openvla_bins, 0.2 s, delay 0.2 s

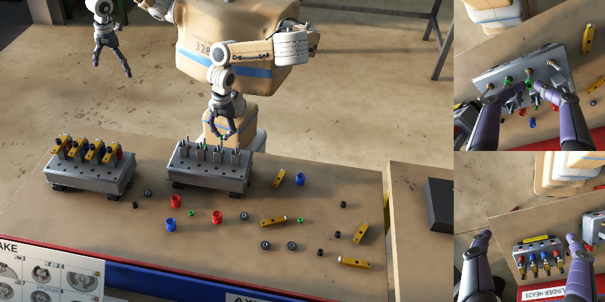R -403 -292 1544, -1 73 68, 88 33 -34, 126, tips 0 -74 146, 0 74 147. L -18 -53 1475, -1 73 68, 84 37 -39, 11, tips 0 14 145, 0 -13 145. Base. Camera 1142, 1 -73 -68

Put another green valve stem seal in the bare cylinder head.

128 128 128 128 128 128 255 128 128 128 128 128 128 128 137 136 128 128 128 0 128 128 128 128 128 128 128 128 128
